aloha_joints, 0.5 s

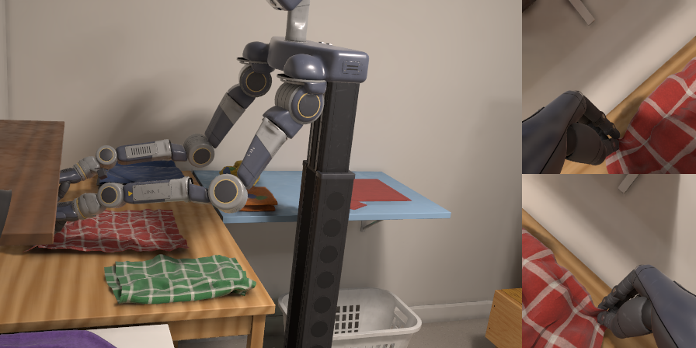R joints 12 37 -19 46 42 -22 -35, 727 -174 861, 42 11 -90, 87 23 44, 0, tips 16 38 125, 22 50 126, 4 50 125, -13 47 122, -28 49 110. L joints 8 41 -41 45 7 -17 21, 726 81 861, 43 -10 -90, -87 21 -44, 0, tips 13 -38 125, 21 -49 125, 2 -46 125, -12 -47 122, -27 -49 109. Torso joints 653. Base. Camera 626 1622 1493, -30 -92 -27, -96 28 9
[0.145, 0.714, -0.713, 0.784, 0.116, -0.298, 0.371, 0.00, 0.013, -0.038, 0.125, 0.021, -0.049, 0.125, 0.002, -0.046, 0.125, -0.012, -0.047, 0.122, -0.027, -0.049, 0.109, 0.204, 0.653, -0.334, 0.797, 0.738, -0.386, -0.607, 0.00, 0.016, 0.038, 0.125, 0.022, 0.050, 0.126, 0.004, 0.050, 0.125, -0.013, 0.047, 0.122, -0.028, 0.049, 0.110, 0.653, 0.000, 0.000, 0.000]

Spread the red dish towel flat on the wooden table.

[0.084, 0.794, -0.714, 0.600, 0.158, -0.199, 0.376, 0.00, 0.019, -0.073, 0.107, 0.019, -0.029, 0.115, 0.005, -0.038, 0.120, -0.012, -0.048, 0.122, -0.028, -0.050, 0.109, 0.180, 0.743, -0.363, 0.615, 0.941, -0.307, -0.774, 0.00, 0.020, 0.073, 0.107, 0.019, 0.030, 0.117, 0.005, 0.041, 0.120, -0.013, 0.047, 0.122, -0.028, 0.049, 0.110, 0.653, 0.000, 0.000, 0.000]
